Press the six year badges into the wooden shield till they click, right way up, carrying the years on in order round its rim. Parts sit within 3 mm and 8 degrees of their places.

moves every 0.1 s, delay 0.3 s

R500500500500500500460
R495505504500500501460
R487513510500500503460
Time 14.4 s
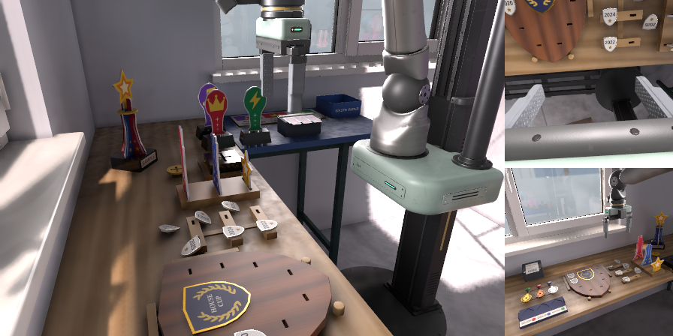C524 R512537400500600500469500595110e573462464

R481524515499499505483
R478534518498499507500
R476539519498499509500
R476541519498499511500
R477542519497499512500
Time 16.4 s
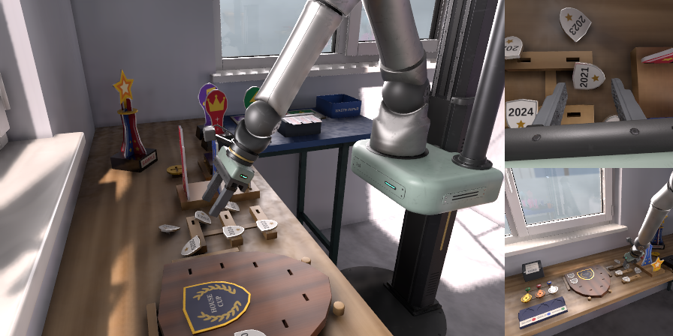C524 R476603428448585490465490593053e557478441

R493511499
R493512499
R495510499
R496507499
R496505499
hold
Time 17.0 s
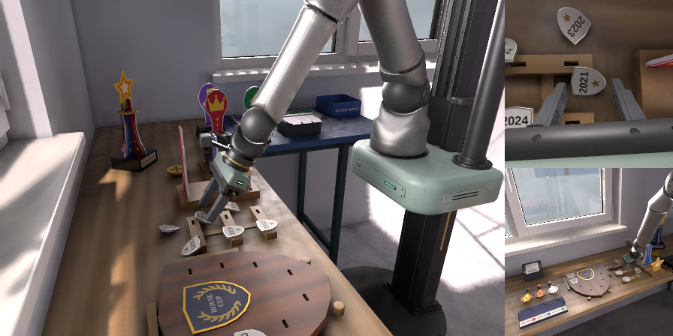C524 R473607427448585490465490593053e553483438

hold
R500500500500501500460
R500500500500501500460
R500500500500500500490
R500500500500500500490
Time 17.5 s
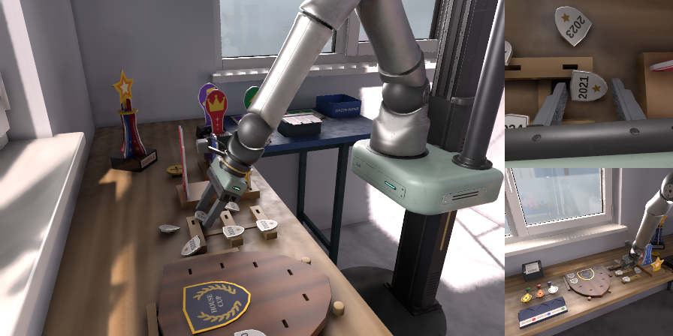C524 R472609427448585490466490593050e552484438

R500500500500500500490
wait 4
R502492501
R506484499499501500500
R512480488497505497500
R518482474495511494500
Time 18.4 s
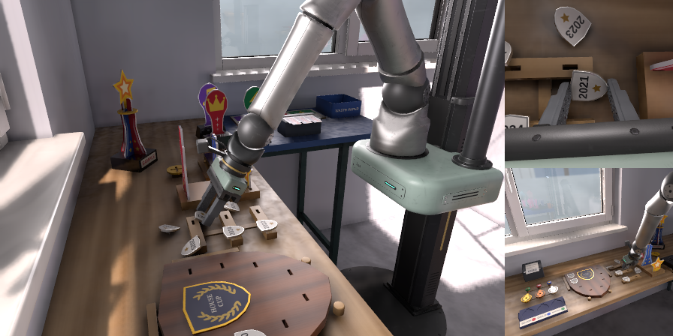C524 R472608427448585490466490594044e553483438

R521486464493516491500
R523491458492520489500
R523494456491524487500
R524495454491526487500
R523497454492528487500
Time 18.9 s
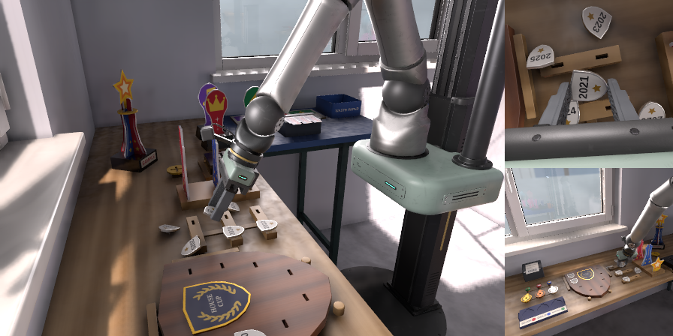C524 R481599412457590492489503599044e559477442

R523499454493529486500
R522500455494530486500e499514482
R522500456495530487500
R522501455497529488500
R523502454498528489500
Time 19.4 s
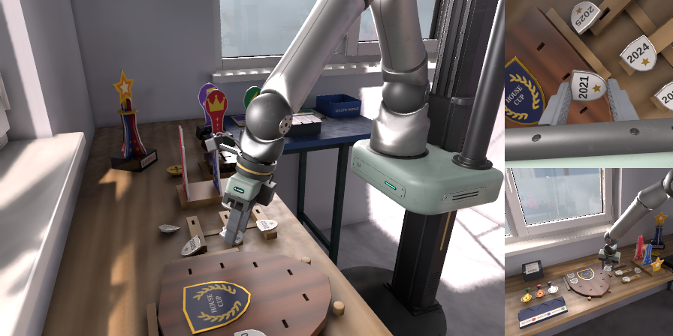C524 R494598386478597496545514588044e560482433

R522503455499525490500
R521504457500521492500
R517506465500516494500
R513506474500510496500
R507503486500505498500
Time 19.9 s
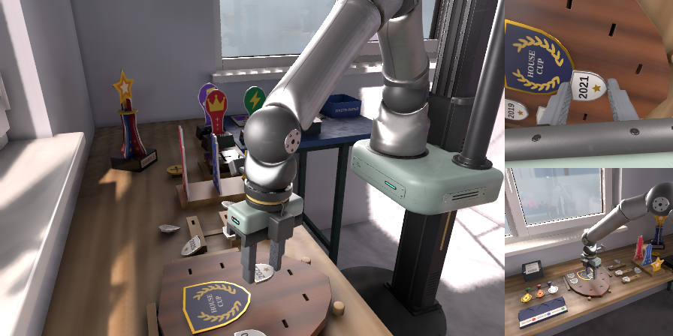C524 R506599361497600500584503554044e561495419

hold
hold
hold
R504502492
R507505485
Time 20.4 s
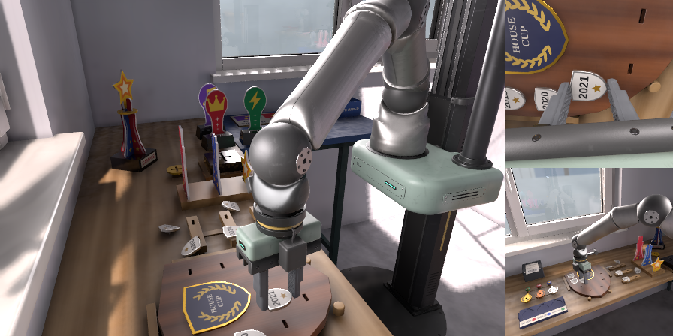C524 R510600354501600500589499546044e561500415

R507508487
R504509493
R501508497
R500506498
R500506500
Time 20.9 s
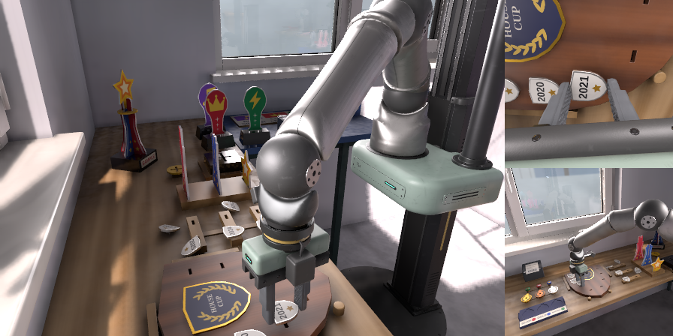C524 R512603349501600500589499546044e562504412

R500506500
R500504500
hold
hold
R500500500500500500510
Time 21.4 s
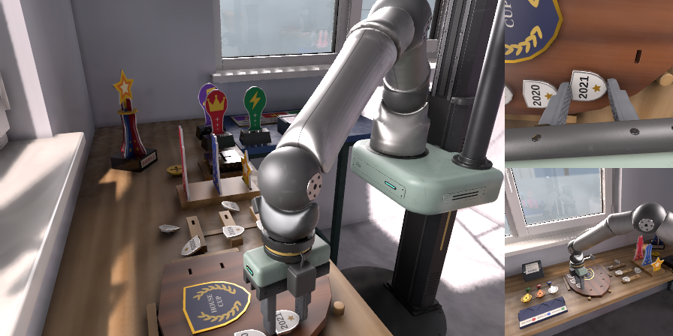C524 R512607348501600500589499546044e562506411

R500500500500500500505
hold
hold
hold
hold
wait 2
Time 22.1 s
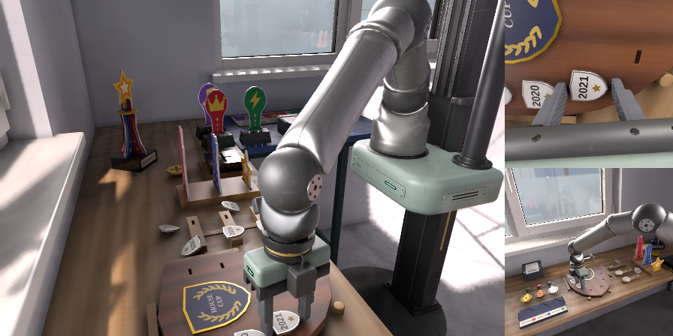C524 R512607348501600500589499546053e562506411

hold
R500496501
R500493502500500501465
R500494501
R500498500
hold
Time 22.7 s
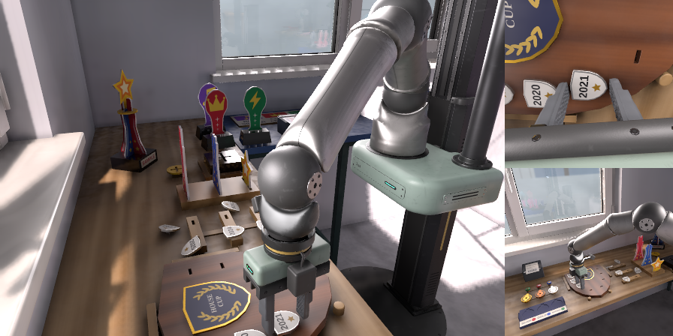C524 R512605349500600500589500546019e562505412

R500501501
R500505500
R500509500
R500511500
R500515501
R500518501
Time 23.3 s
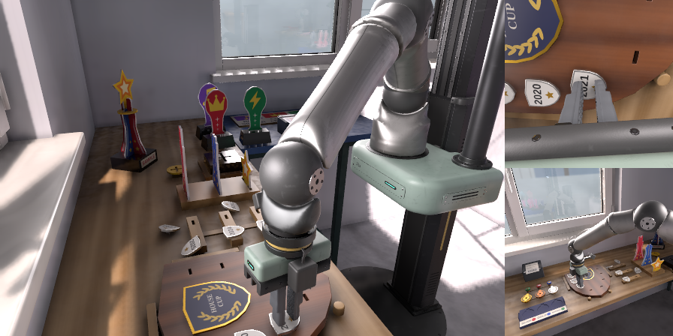C524 R512606349500600500589500546014e562505412

R501520501
R501521501
hold
hold
R501510501
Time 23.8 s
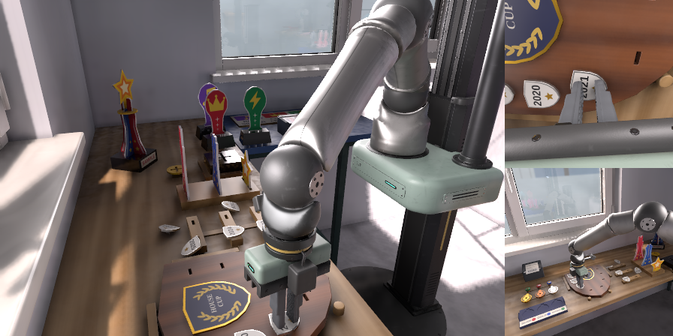C524 R512606349500600499589501546014e562506411

R500499503501499500537
R499490512500495500500
R497481523499489500500
R496482537500481500500
R496488547500473500500
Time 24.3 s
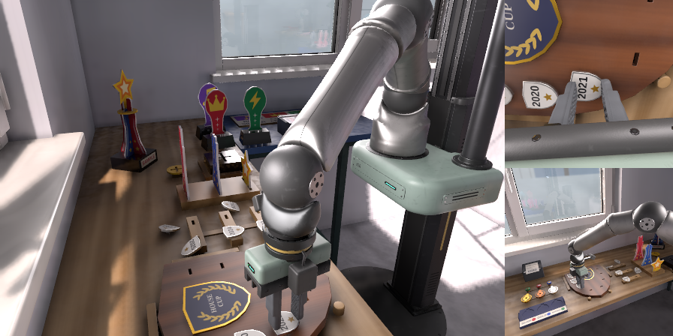C524 R512604351500600500587500549051e562503413

R495492550500469500500
R495494549501467500500
R495496547501465500500
R495497547500465499500
R495498548500465499500
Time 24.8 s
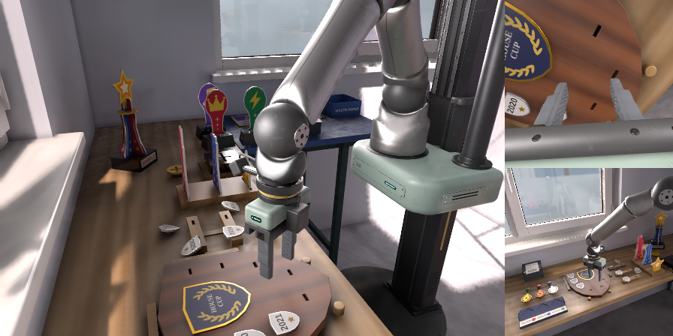C524 R510598376499600500552500585051e560486429

R495499549501466500500
R495501550501469500500
R495503548500473500500
R496507537500481500500
R498509524501489500500
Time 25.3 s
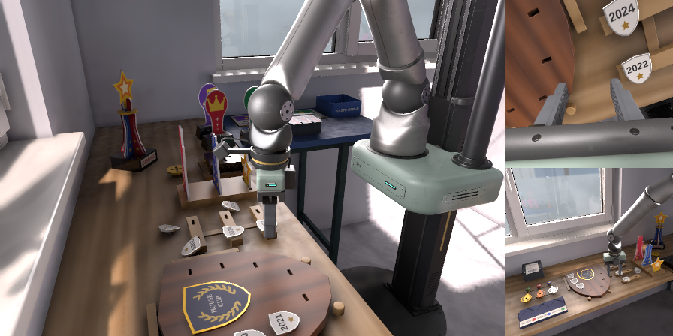C524 R508597403500600500490500599051e555476448

R499507511501495500500
R500503504
hold
hold
R500507500
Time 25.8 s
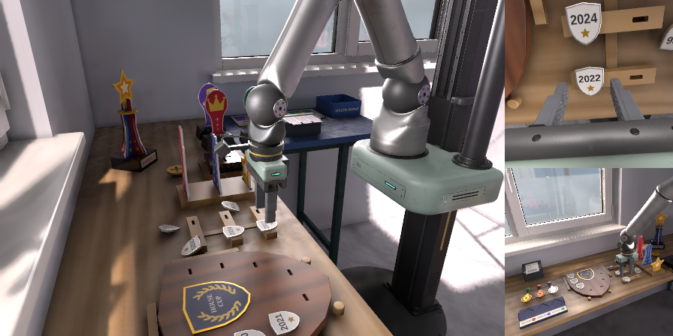C524 R507600415499600500470500595051e553474454

R500513500
R500514500
R500512500
R500510500
R500506500
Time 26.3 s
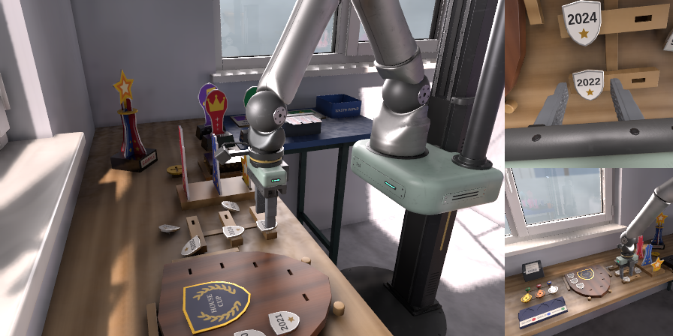C524 R507604415500600500470499595051e551476452

R500503500
hold
hold
R500500500500500499460
R500500500500500499460
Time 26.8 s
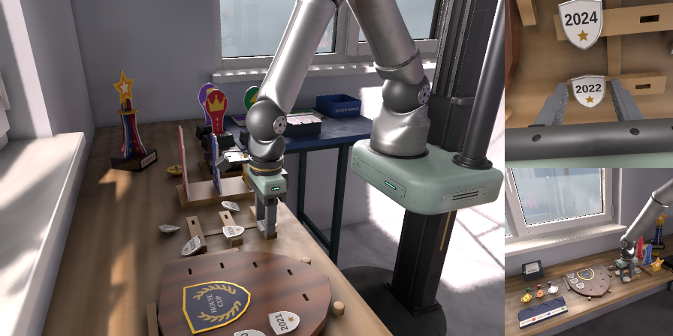C524 R507608415499600500470499595051e550478451

R500500500500500500460
R500500500500500501490
R500500500500500500490
R500500500500500500490
hold
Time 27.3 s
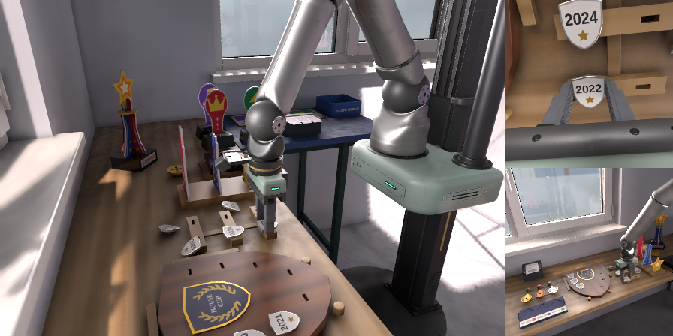C524 R507608415500600500470500595039e550478451

hold
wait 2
R500491500
R500483497
R503482484
R506486469
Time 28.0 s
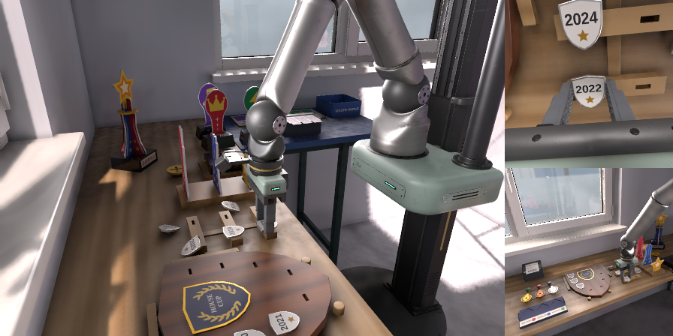C524 R507606415500600500470500595039e550477452

R509490458
R509494453
R510498451
R510500450
R510501451
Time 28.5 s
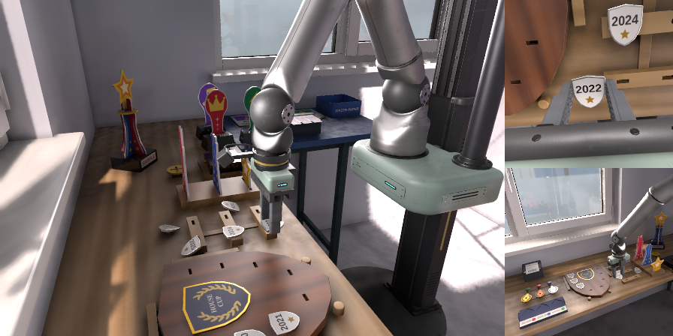C524 R510599397500600501470499595039e554478445

R509503454499499500500
R508504462
R506505471
R503503485
R501501496
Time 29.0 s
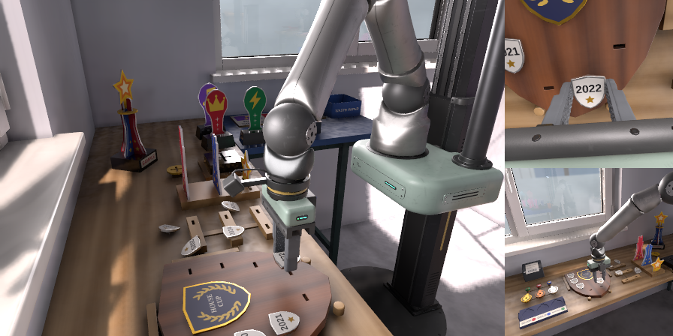C524 R515600372500600500469500595039e555487431

hold
hold
R506501491
R512504484
R512508485
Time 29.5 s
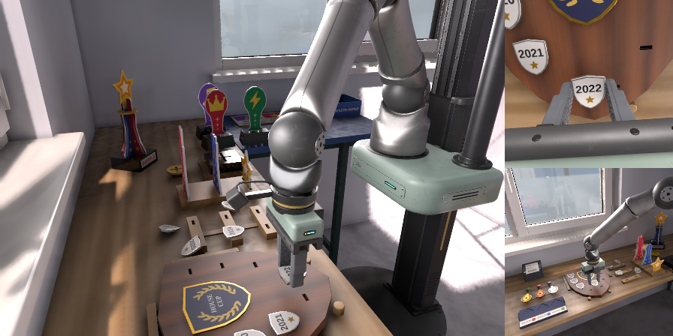C524 R515601368500600500469500595039e556489429

R507509491
R503508496
R501506499
R500506500
R500506500
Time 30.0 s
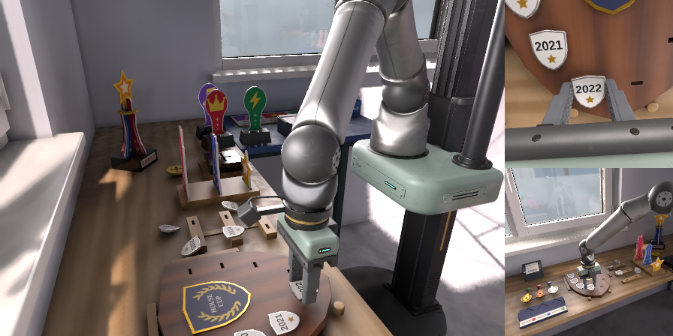C524 R520605362500600500469500595039e557492425

R500504500
hold
hold
R500500500500501500510
hold
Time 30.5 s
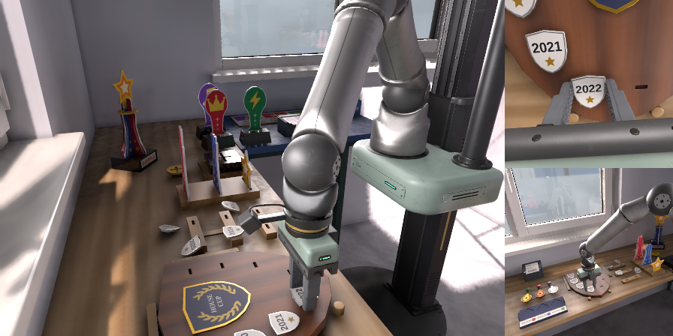C524 R520607362500600500469500595039e556493424

hold
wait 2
R503496501
R505492502500499500465
R504494501
hold
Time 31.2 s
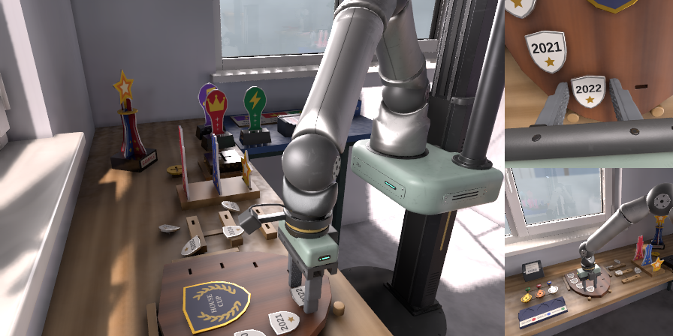C524 R520606362500600500470500595049e557493424

R500500500
hold
R500504500e496502501
R500509500
R500511501
R500513501
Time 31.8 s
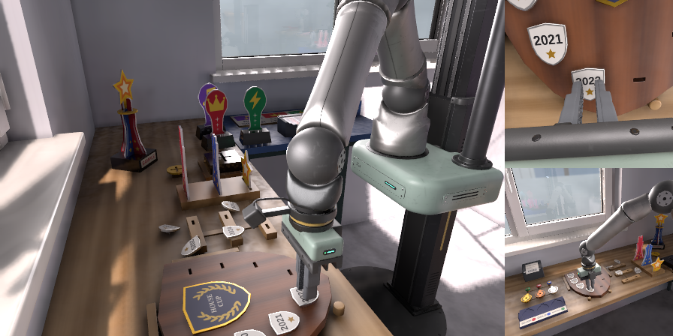C524 R521605362500600500469500595014e557492425

R500516501
R500518501
R500518501
hold
hold
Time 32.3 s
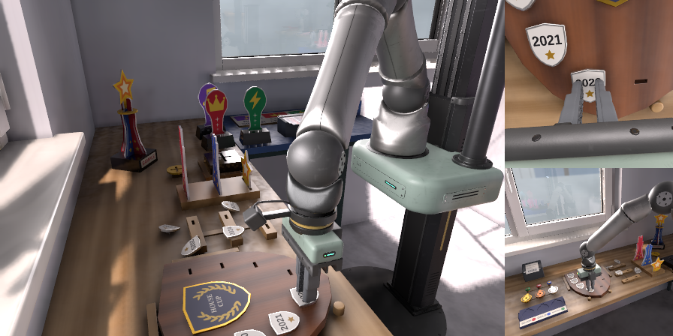C524 R522606362500600499469500595014e556492425

R500508501
R498498502501501500536
R490489509500507500500
R480483517498514500500
R471486525497522501500
R465492529496528501500
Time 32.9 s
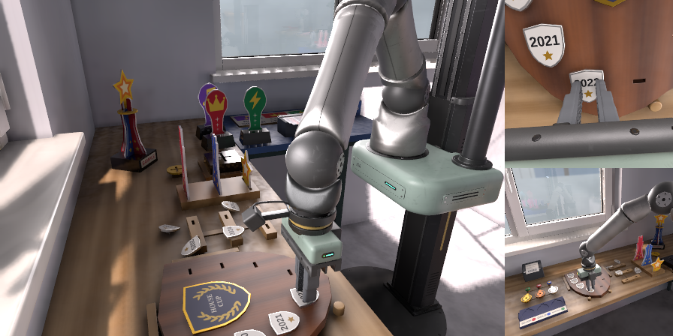C524 R520604364500600500474500596047e557491426

R464495530496532500500
R466496528496533499500
R469498526496533499500
R469499526496534499500
R471499525496534498500
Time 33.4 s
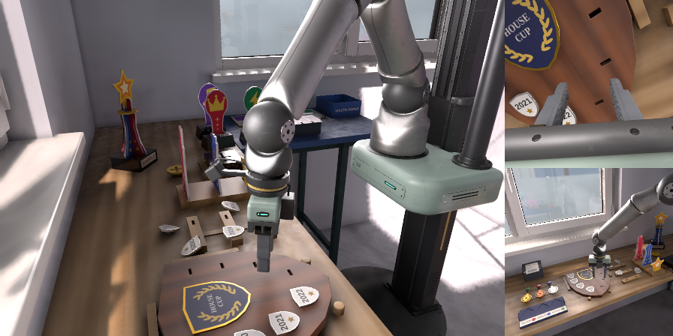C524 R502599379498600494527507596050e553486435

R471499524495533498500
R471499523495533497500
R471499524495533497500
R470500524495533497500
R470501525495532496500
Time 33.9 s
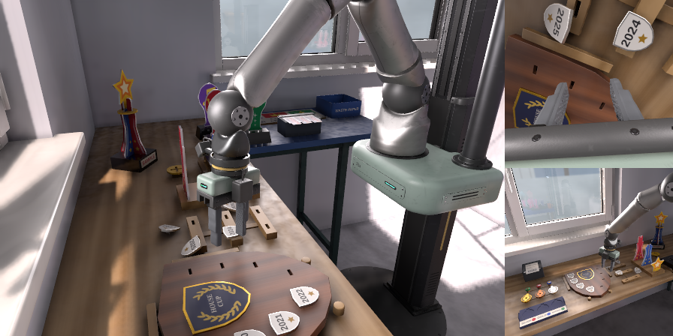C524 R486598393496599487580511559050e549485440

R468502527494532495500
R466502528494533495500
R464502529495531495500
R464504529495527495500
R471508522496519497500
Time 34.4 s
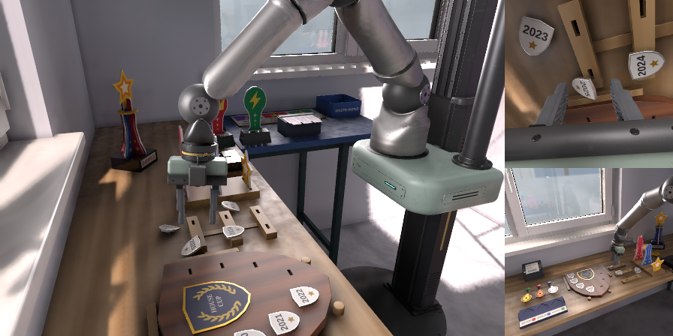C524 R470599407494598481600507504050e543487444

R481510513498511498500
R491507505499505499500
hold
hold
hold
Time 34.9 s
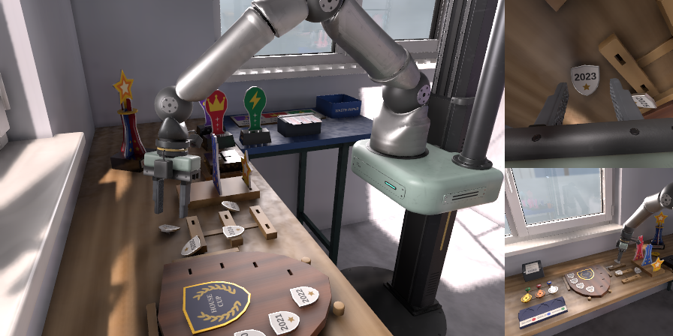C524 R455602419492597476594499466050e533495449

hold
hold
R499507498
R498513497501500501500
R498515497
R499511497
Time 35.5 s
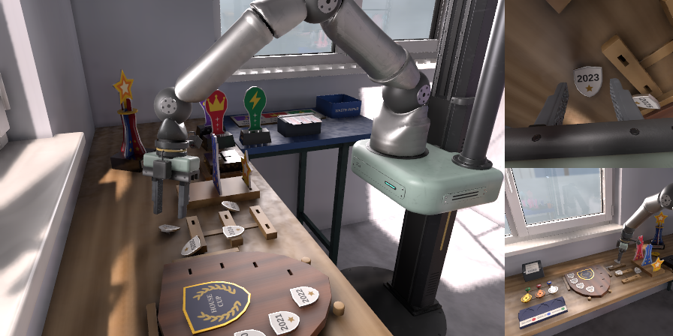C524 R455603418492597476594499466050e533496448

R499509498
R499507498
hold
hold
R500500500500500500460
